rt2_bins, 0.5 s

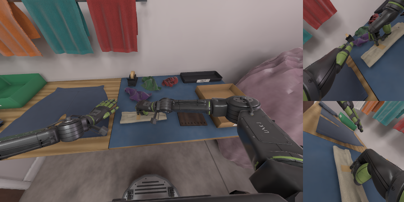R 506 60 809, 17 34 -93, 44 82 38, 0, tips 21 45 81, 17 48 124, 6 44 74, -10 40 66, -22 39 60. L 436 211 867, 29 -8 -95, -93 23 -30, 30, tips 56 -104 74, 26 -144 97, 4 -154 102, -18 -145 97, -40 -125 83. Base. Head -3 46. Camera 103 -3 1344, 69 -4 -72, -5 -100 0

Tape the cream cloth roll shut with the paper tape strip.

0 128 128 126 128 128 128 255 128 128 128 128 128 128 128 128 128 128 128 128 128 128 128 128 128 128 128 128 128 178 128 128 128 128 128 128 128 128 128 128 128 128 128 128 128 128 128 128 128 128
